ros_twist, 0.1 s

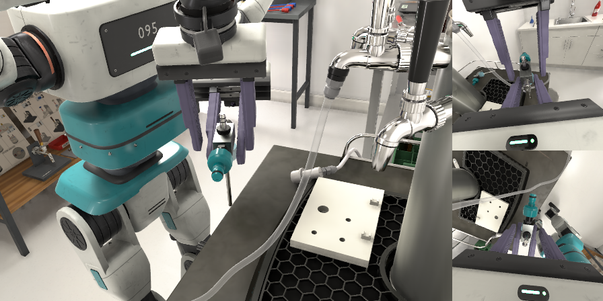R 416 -127 1126, -10 17 -98, -85 -52 0, 64. L 415 -122 1098, 46 -77 -43, -86 -51 0, 32. Base. Camera 729 -500 1417, -54 65 -54, 80 60 -7

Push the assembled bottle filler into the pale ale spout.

right_twist: {linear: {x: 0.009, y: -0.011, z: 0.065}, angular: {x: 0.00, y: 0.00, z: 0.00}}
right_gripper: {position: 0.064}
left_twist: {linear: {x: 0.000, y: 0.000, z: 0.000}, angular: {x: 0.00, y: 0.00, z: 0.00}}
left_gripper: {position: 0.000}
cmd_vel: {linear: {x: 0.000, y: 0.000}, angular: {z: 0.00}}
